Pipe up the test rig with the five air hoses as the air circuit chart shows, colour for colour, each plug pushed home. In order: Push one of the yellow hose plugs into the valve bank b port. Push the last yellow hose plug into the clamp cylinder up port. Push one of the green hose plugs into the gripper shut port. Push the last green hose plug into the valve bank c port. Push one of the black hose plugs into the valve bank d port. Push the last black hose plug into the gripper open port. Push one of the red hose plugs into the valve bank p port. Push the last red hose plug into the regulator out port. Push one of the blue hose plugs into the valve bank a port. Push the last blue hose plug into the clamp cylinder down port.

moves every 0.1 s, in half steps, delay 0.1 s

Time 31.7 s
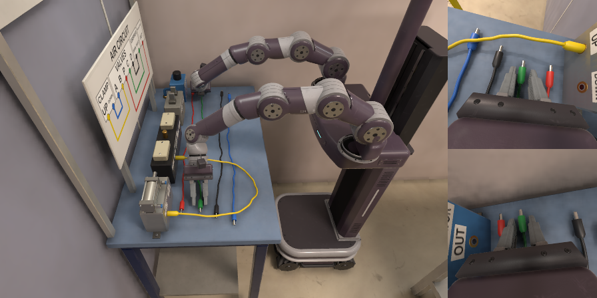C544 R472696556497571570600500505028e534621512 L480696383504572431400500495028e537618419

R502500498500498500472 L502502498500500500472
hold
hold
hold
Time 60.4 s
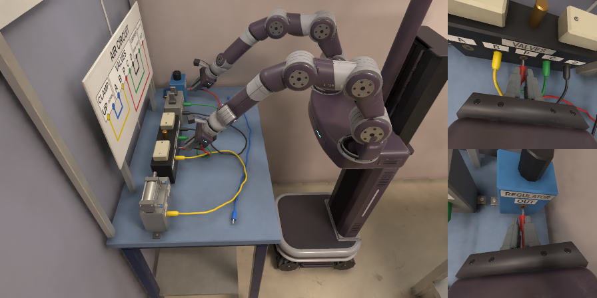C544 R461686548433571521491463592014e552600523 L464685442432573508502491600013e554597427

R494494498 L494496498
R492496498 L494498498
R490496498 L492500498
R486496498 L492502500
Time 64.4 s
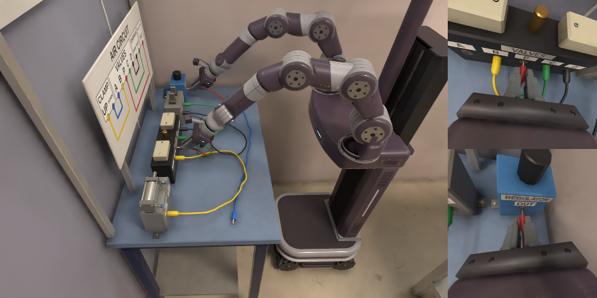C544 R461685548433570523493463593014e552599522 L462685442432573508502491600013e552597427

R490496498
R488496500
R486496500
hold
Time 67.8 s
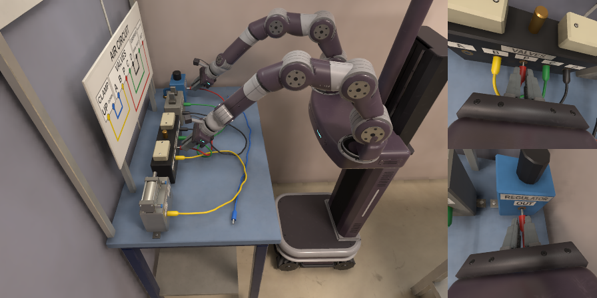C544 R462684548432570524494463593014e552599522 L462685442432573508502491600013e552597427

R496496500
R494498500
R494500498
R492498498
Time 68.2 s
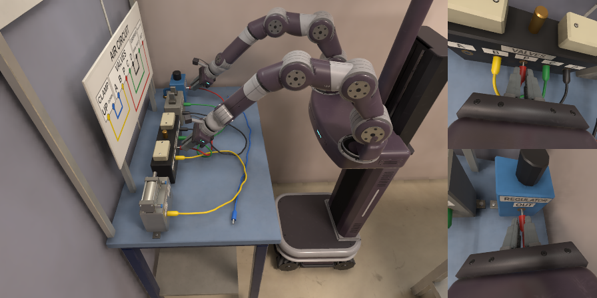C544 R461684548433570524495463593014e551598522 L462685442432573508502491600013e552597427

R488498498
R488498500500500502500
hold
hold
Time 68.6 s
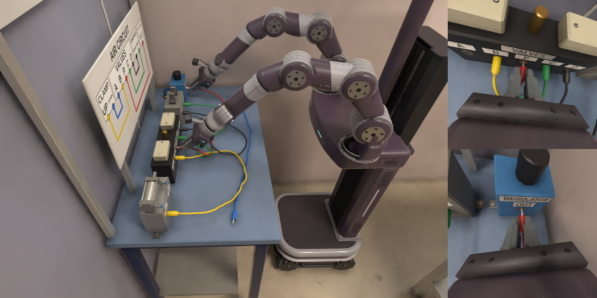C544 R461685548433570525495463593014e550598522 L462685442432573508502491600013e552597427

hold
R492494498
R496494496
R496496496
hold
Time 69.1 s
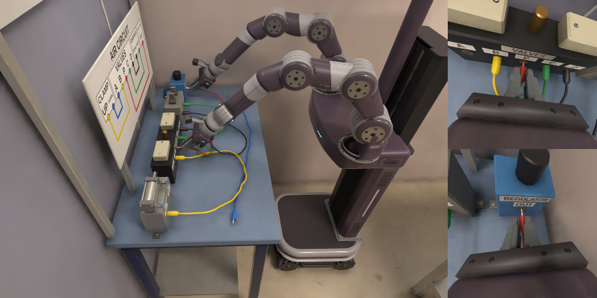C544 R461685548433570525495463593014e550598522 L462685442432573508502491600013e552597427

R494498498
hold
hold
R502498498
R506498498
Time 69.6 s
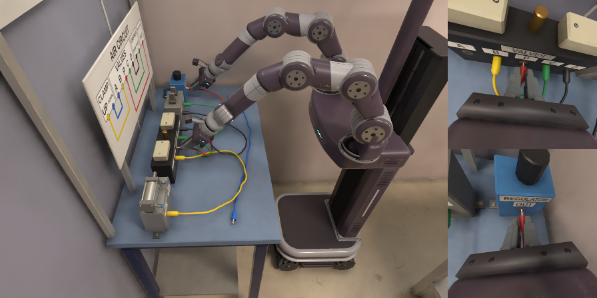C544 R461685548433570525495463593014e551599522 L462685442432573508502491600013e552597427

R504498498500502494500
R502496500500504488500
R500496500500504486500
R504498498500504486500
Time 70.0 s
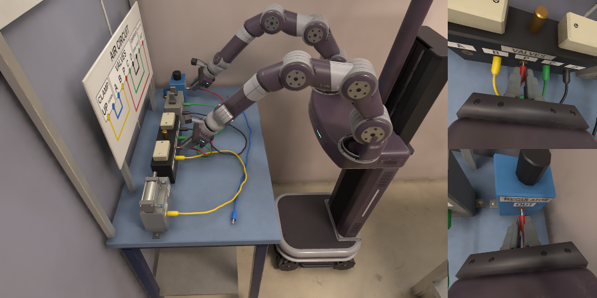C544 R461684548438574526494463593014e546593523 L462685442432573508502491600013e552597427

hold
hold
hold
R500496500500500500500
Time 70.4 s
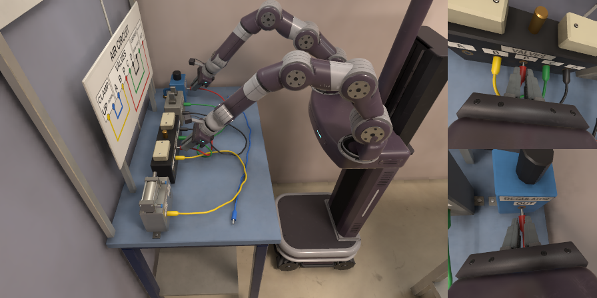C544 R462685548441577527494463593014e544592522 L462685442432573508502491600013e552597427

hold
hold
hold
R502498498
hold
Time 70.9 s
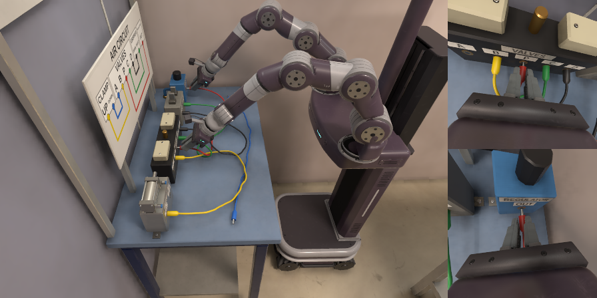C544 R462685548442577527494463593014e544592522 L462685442432573508502491600013e552597427

hold
R504498498
hold
hold
hold
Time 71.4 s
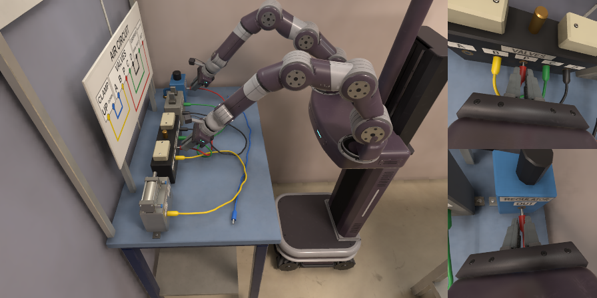C544 R462685548442577527494463593014e544592522 L462685442432573508502491600013e552597427

R500500500
hold
R498498500
R496498500
R494500500
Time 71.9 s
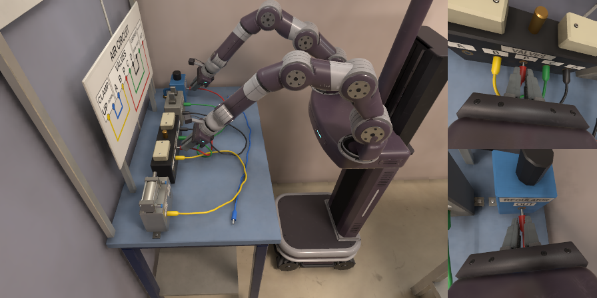C544 R461685548442577526494463593014e544592522 L462685442432573508502491600013e552597427

R494498498
R492496498
R490498498
hold
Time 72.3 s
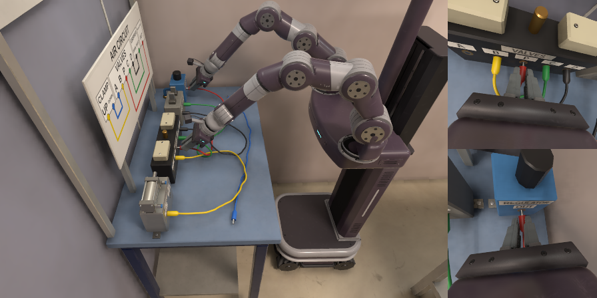C544 R460685548442577527494463593014e543593522 L462685442432573508502491600013e552597427

R494498498
hold
hold
R486498498 L488498500
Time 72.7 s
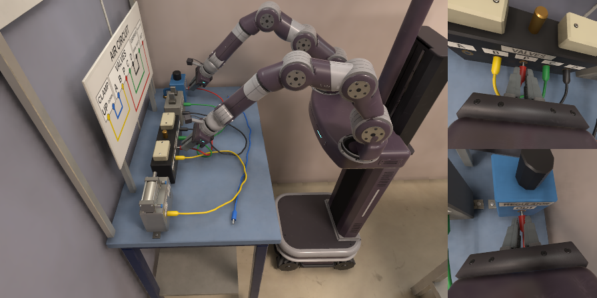C544 R460685548442577527494463593014e543593522 L462685442432573508502491600013e552597427

R476498498 L478498498
R470498499 L470498497
R464496497500498504500 L464498497
R462498497 L462498499
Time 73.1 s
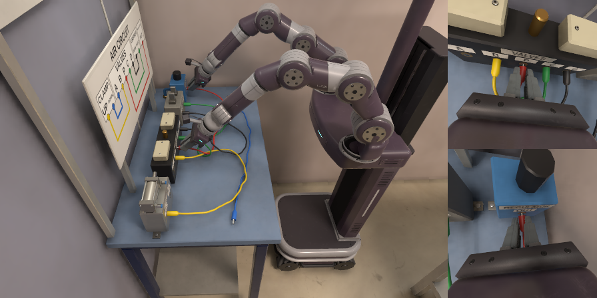C544 R458685548444578527494463593014e541596522 L460685442433574508503491600013e548596427

R464498497 L464498499
R472500497
R474500498 L478500500
R486500498 L488500500
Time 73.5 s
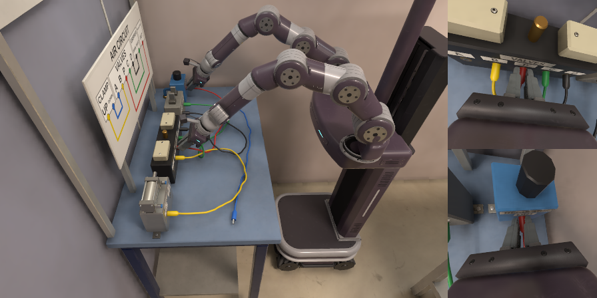C544 R457685548444578528495463593014e541597522 L458685442433574508502491600013e547596427

R498500498 L500500500
R504500498 L508500500
R508500496 L512500498
R508500496 L512500498
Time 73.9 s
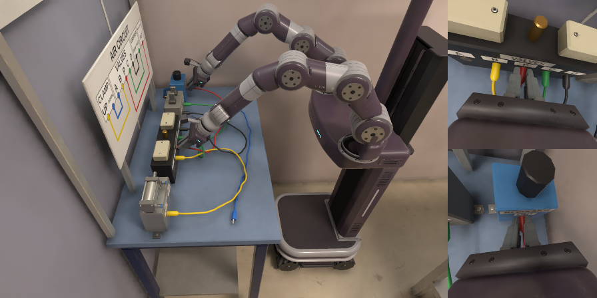C544 R457685548442577527495463593014e542594522 L458685442432573508502491600013e550597427

R508500496498498500500
hold
hold
R508500496500498500514 L512500498500500498514
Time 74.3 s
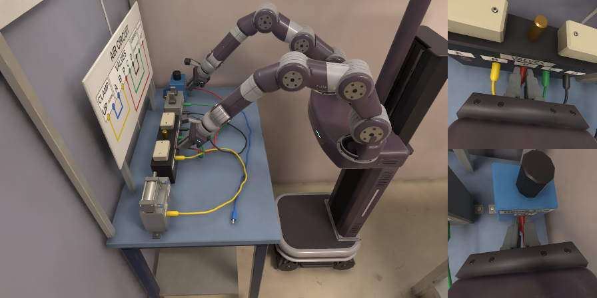C544 R457685548441576527495463593014e542594522 L459685442431572508502491600013e551598427

hold
hold
hold
R506498498 L504498498500500500500
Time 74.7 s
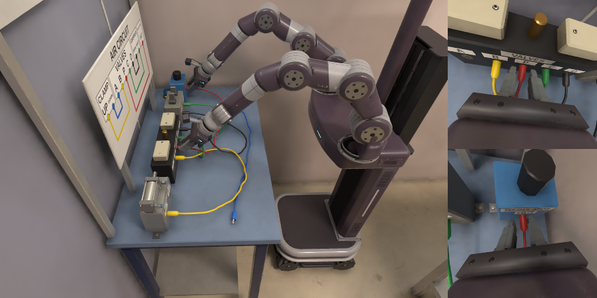C544 R458685548441576526494463593028e542594522 L460685442432573508502491600027e551597427

R516476496 L520470496
R532452491500502500500 L538444493500498500500
R544448487498508502500 L542444481500488498500
R546464485496514502500 L541466467500476496500
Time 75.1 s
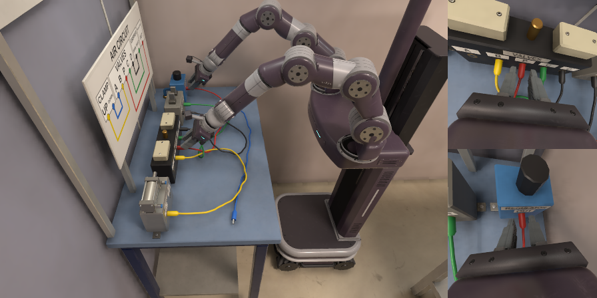C544 R461678547441576527495464593028e547586521 L464677441431573507500491600027e556588426

R542480487494522502500 L537486457500468494500
R540490487492526502500 L535494453500464494500
R542492485490528502500 L537494451500462492500
R546492485490530502500 L539494451500462492500
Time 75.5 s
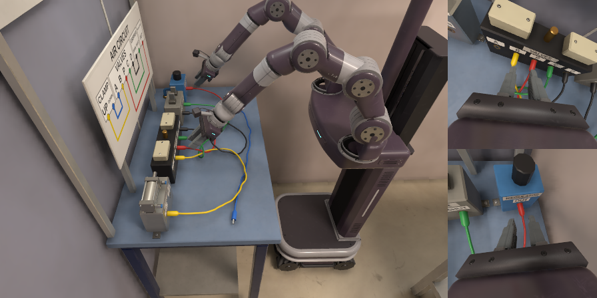C544 R470674544444577532511468594028e552580517 L472674432434575491477491597027e559581426

R546494485492530502500 L541496451500464494500
R544494485492528504500 L541496451500464494500
R544496485492528504500 L539496451500464492500
R544498485492530502500 L539500451500462492500
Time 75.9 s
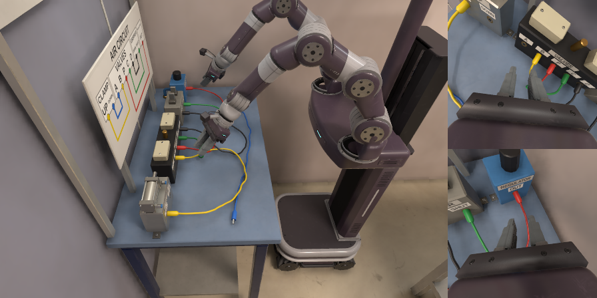C544 R479673541450577538531475592028e556577513 L480673422442578476452492587027e561577425

R544500485492530502500 L541502451498462494500
R544502485490528502500 L541502453498464494500
R544504485492528504500 L541502453498464494500
R544504483492530506500 L541506451498462496500
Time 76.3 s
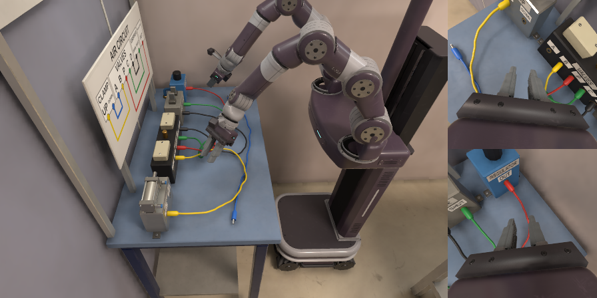C544 R488673538456579543550481584028e558574510 L487673412454580462431495572027e561576425

R546508483494530508500 L543510447496462498500
R548510481496528510500 L545512445492462498500
R550514483498526510500 L545514447492464500500
R550520483498528510500 L545518447492464500500
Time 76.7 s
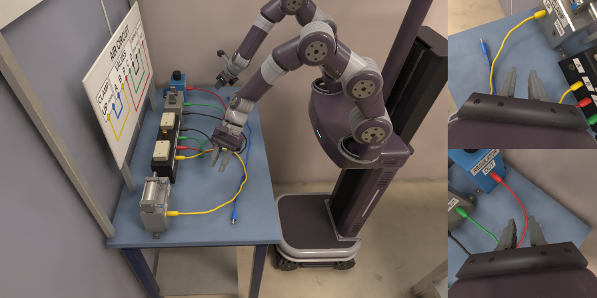C544 R497675534461578549568489572028e561573506 L496675401468579448414498551027e560577423

R550522481498528512500 L545518447492464500500
R552524481498528512500 L545520447492464500500
R550524483496526512500 L547522445492464500500
R548522485496524510500 L543520451492466500500
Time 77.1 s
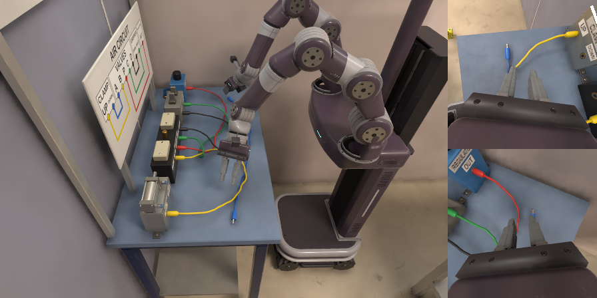C544 R508680530464575556582496557028e561575501 L505680389482576437404499527027e557581421

R532514491498516506500 L529512471494478500500
L510502490
R502500500
hold
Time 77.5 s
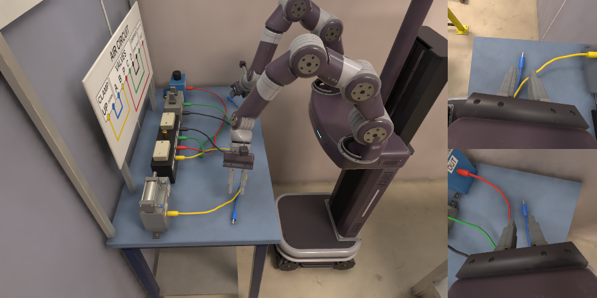C544 R513682529467574558587501549028e560576499 L510682384491574433401500514027e555582419

hold
hold
L504498500
L504496502
hold
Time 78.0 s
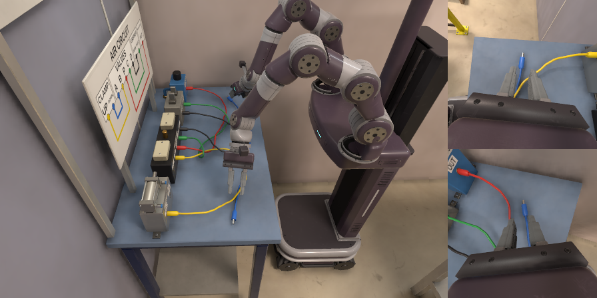C544 R513682529467574558587500549028e560576499 L510682384491574433401500514027e556582420

L502498500
hold
hold
R496520518 L500520482
R489540536 L497540464
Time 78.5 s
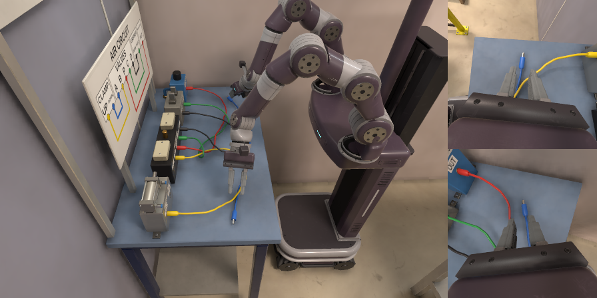C544 R513683530467574558587500549028e559577500 L510683383490574433401500514027e555583419

R485546544 L495548456
R485542538500500500500 L495544460
R489534530 L497536468
R492526522 L500528476
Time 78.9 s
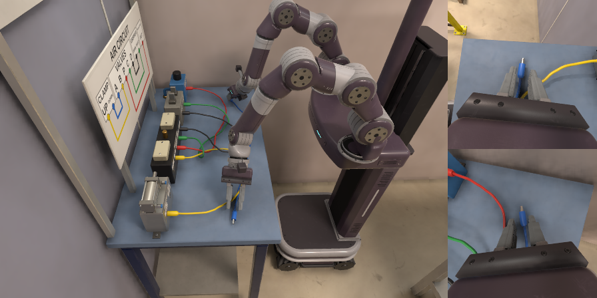C544 R509693538467574558587500549028e552585505 L509693374491574433401500514027e550590414

R496518514 L500518484
R498514508 L502512492
L502506498
hold
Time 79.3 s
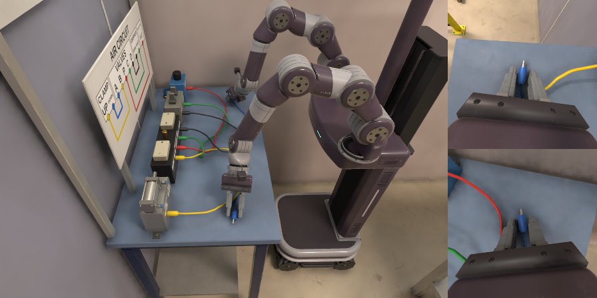C544 R508696540467574558587500549028e550587507 L509696372491574433401500514027e548593413

hold
R502504502500500500472 L500502500500500500473
hold
hold
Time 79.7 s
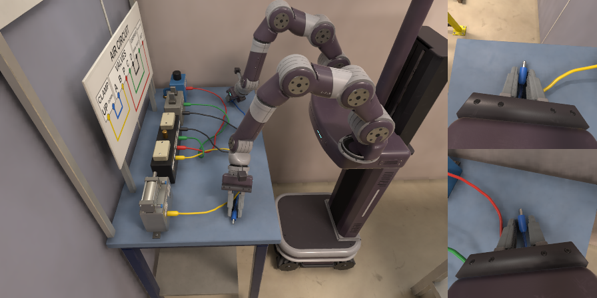C544 R508696540467574558587500549027e550588506 L509696372491574433401500514013e548593413

hold
hold
hold
hold
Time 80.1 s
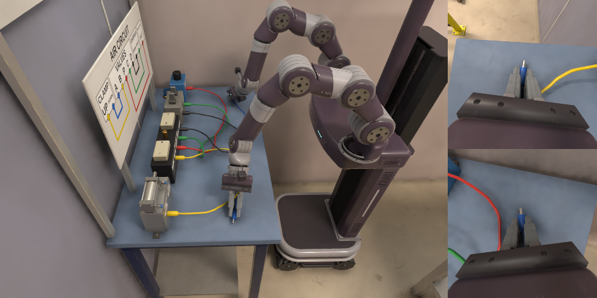C544 R509696540467574558587500549014e550588507 L509696372490574433401500514013e548593413

hold
hold
hold
R498468492498494502500 L498468504502504502500
R496436478496490502500 L496438510502510502500
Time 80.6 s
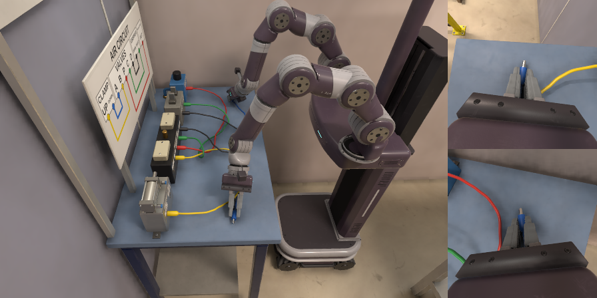C544 R509695540467574558587500550014e552586506 L509696372491574433401500514013e549591413

R493430450492484502500 L492432512504518502500
R486446420490478502500 L486448510504526500500
R474462401488476502500 L476464508506530500500
R470474393486476502500 L470472507508532500500
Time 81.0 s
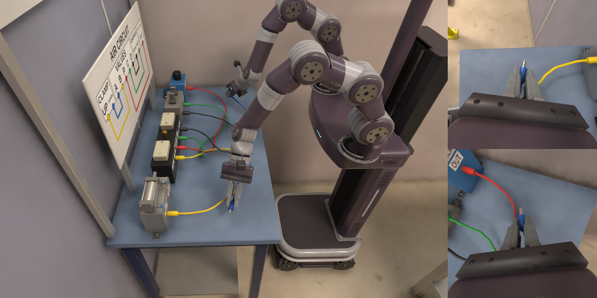C544 R506683527458577549580504561014e560576501 L505683375480576438404499530013e557582412

R470478391486474502500 L470474509508532500500
R470478393486474502500 L472476509506532500500
R472476391486474502500 L470476511506534502500
R472476389486474502500 L468476511508534502500
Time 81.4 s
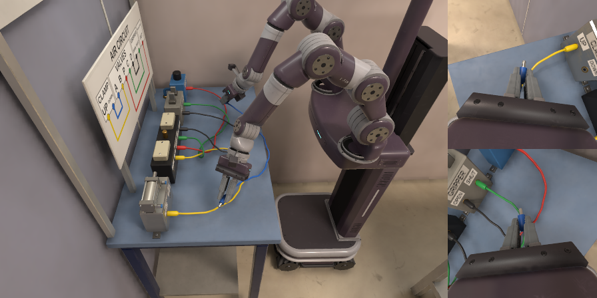C544 R499678505450580534568511573014e564573494 L499678377466579448414497551013e561577410

R472478391486474502500 L468478511508532500500
R470482389486472502500 L468482511508532500500
R472486389486472502500 L470488511508534502500
R472488387486474504500 L470492511508534502500
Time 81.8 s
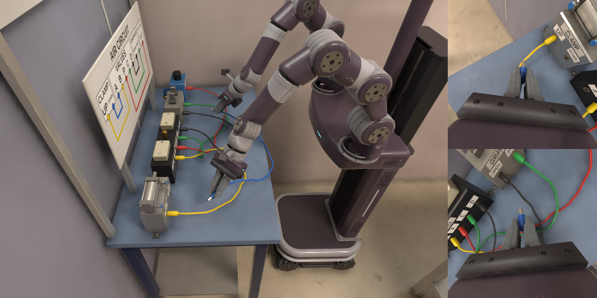C544 R492675482445582517553519583014e564574488 L491675379455581463429493570013e562575407

R472494389488474506500 L470494511504532504500
R472498389488474510500 L472498511502532508500
R472502391490476512500 L472500511502532510500
R474506391490476512500 L474504512502534510500
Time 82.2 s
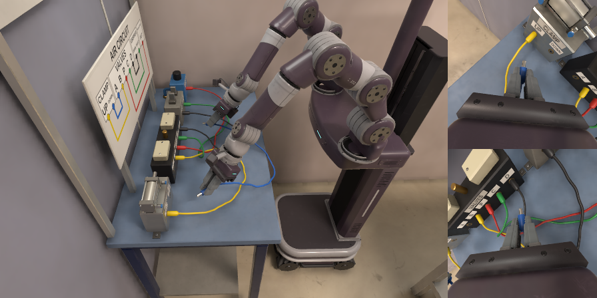C544 R486675459440580500536527589014e562579481 L485675381445581477449489585013e563578404

R474510391490476510500 L474510512502534508500
R474512391490478512500 L474512512500532508500
R474512393490478512500 L472514513500532510500
R474514395490476512500 L470516513502532510500
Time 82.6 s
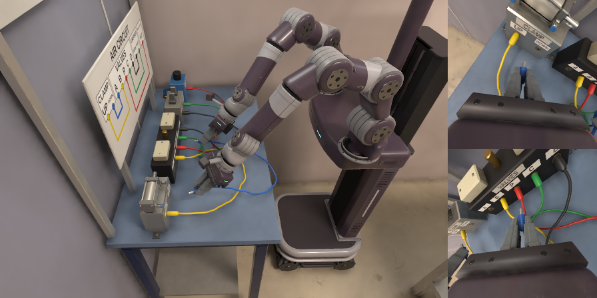C544 R479678436435575485519535592014e558588472 L478678384437577492472486595013e565587401

R470516401492476510500 L470518511502528508500
R468522419492480510500 L470522509500524508500
R465526449492484508500 L470528507500518506500
R468526479494488504500 L472528505502512502500
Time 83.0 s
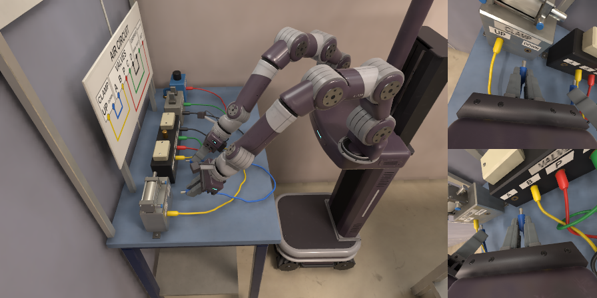C544 R472683417434569472503540591014e554601466 L472683385433574506492485598013e561596398

R480516496 L482516504
R494504500498498502500
hold
hold
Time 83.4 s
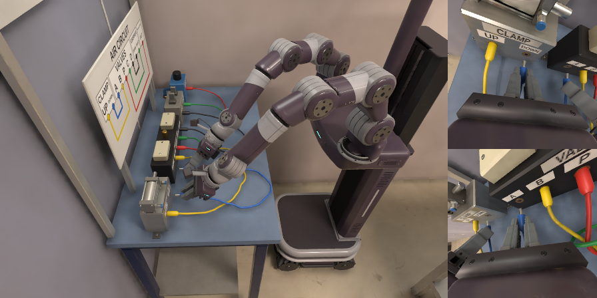C544 R468686416434568468499542591014e552605467 L468686386433574509496484599013e559599397

hold
hold
R500498504
R500498506 L502498504
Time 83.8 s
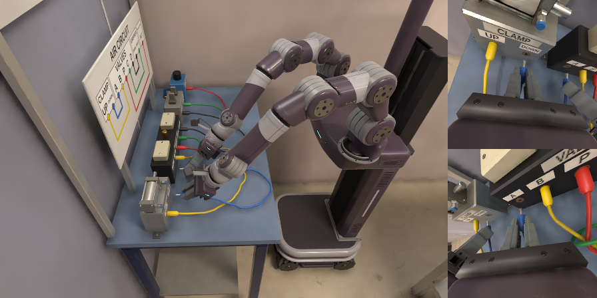C544 R468686416434568468499542591014e552605467 L468686386433574509496484599013e559599397

L502498504
hold
hold
R504498502
hold
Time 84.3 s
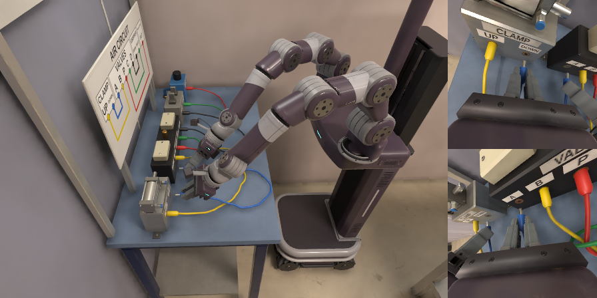C544 R468686416434568468499542591014e552605467 L468686386433574509496484599013e558599397

R498498502 L498498502498502502500
R490500502500498502500 L490498502498506502500
R486500502500496502500 L486500502
R488500502 L488500502500502502500
R492498500 L492496502
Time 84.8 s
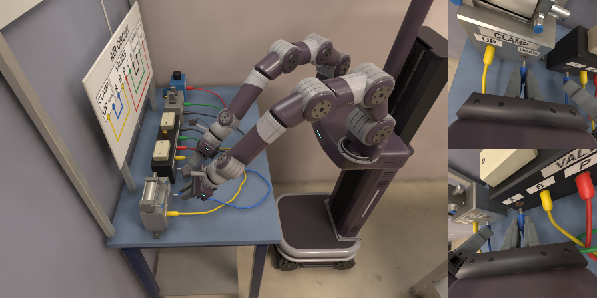C544 R466686416434567467497542591014e550606467 L466686386433573511498484599013e557601397

R494496502 L494494502
R494496502 L494496502
R494498502 L494498502
R494498502 L494498502
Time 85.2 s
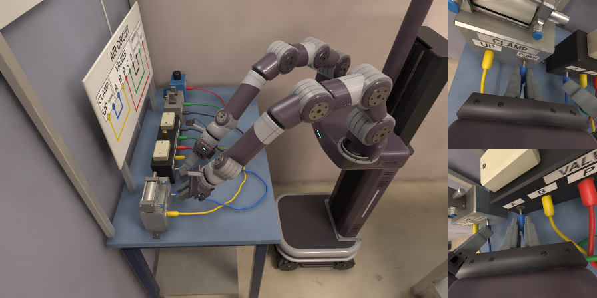C544 R464686416434567466497542591014e548606467 L464686386432573511499484599013e555601397

R494498502 L494496502
R494498502 L494496502
L494496502
hold
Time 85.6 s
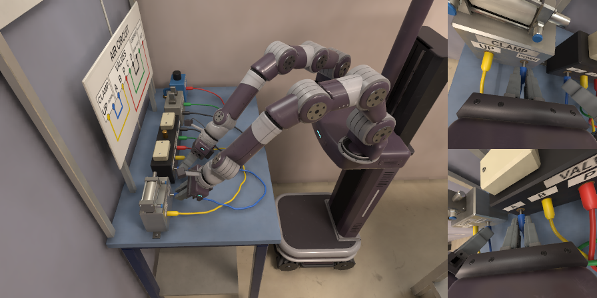C544 R463686416434567467497542591014e548607467 L463686386433573511499484599013e554602396

hold
R488498502498500502500 L488496502
R478496502 L478498502
R470496501 L470498501
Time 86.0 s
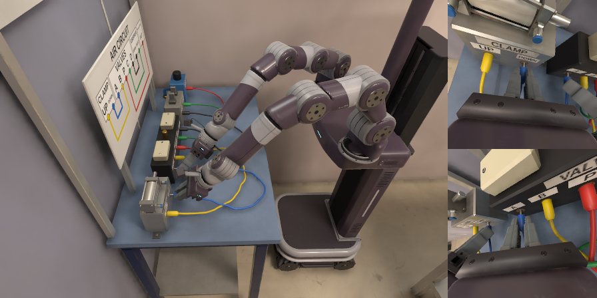C544 R462686416434567466497542590014e547608467 L462686386433573511499484599013e553602396

R470496499e488524502 L472498501e484516500
R468496499e494524500 L470498501e492518500
R470496499e498520502 L472498499e496516500
hold
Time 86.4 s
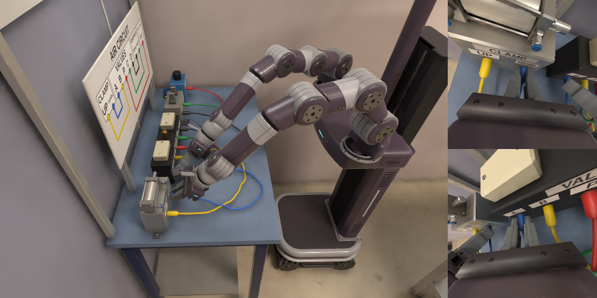C544 R460686416435568466497542591014e546610467 L460687386434574511498484599013e551603396

R478496500 L480498502
R486496500 L488498502
R496496500 L498498502
R502496500 L504498502
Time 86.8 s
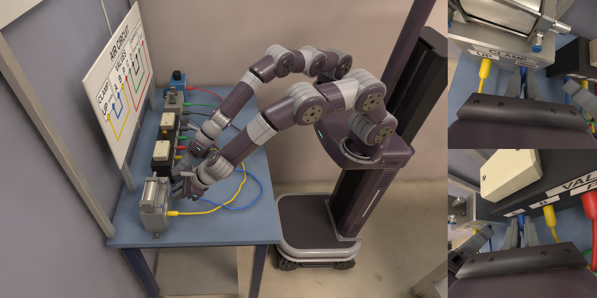C544 R460686416435568466497542591014e546609467 L460687386433574511498484599013e552603396

R508496500 L508496502
R508496502 L508496502
R508496502
hold
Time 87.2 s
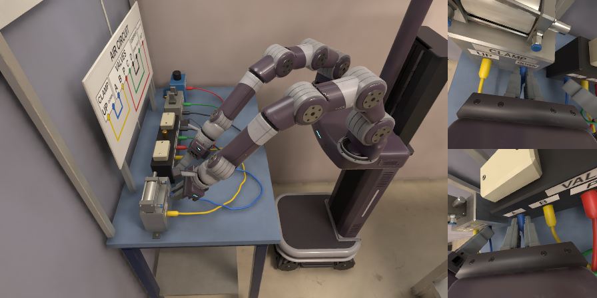C544 R460686416434567466497543590014e548609468 L460687386432573510499485599013e553603397

hold
R508496502500500500514 L508496502500500500514
hold
hold
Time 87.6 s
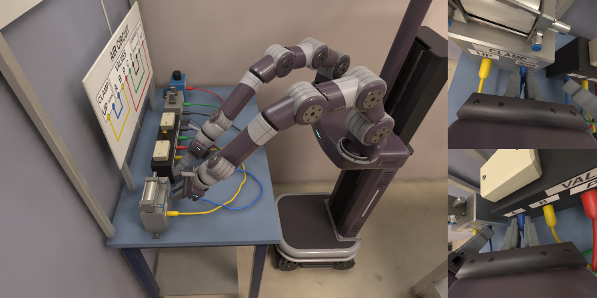C544 R460686416434567467497542591027e548609467 L460687386433573510498484599027e554602397

hold
R512484508 L506492502
R528454519 L516474500
R539440543502504498504 L526458500
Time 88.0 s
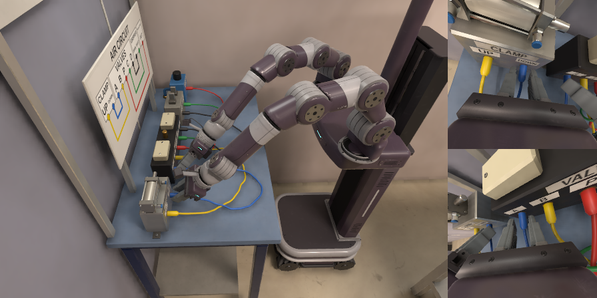C544 R462684416434567466497542590028e550605469 L461685386433573511498484599027e555600397

R541454579508510496500 L532454503
R532474605514514496504e521438538 L530462503498496500505e512482502
R524486614514518494500e517448538 L524474500496488498500e520472512
R520490618514520494504e515454540 L522480500496482496505e508484508
